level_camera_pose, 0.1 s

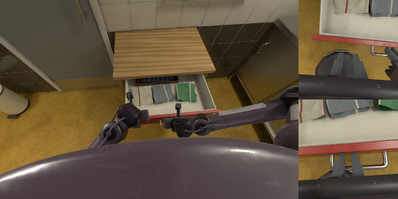R 120 695 243, -11 87 49, 99 6 11, 13. L -50 587 210, 7 96 29, 99 -10 10, 20. Base. Camera 783, 0 88 48, 100 0 0
R530674311489587549599506511013 L488647302507596529599490510020 B500500500

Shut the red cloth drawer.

R529674316489585551599505511013 L487647302
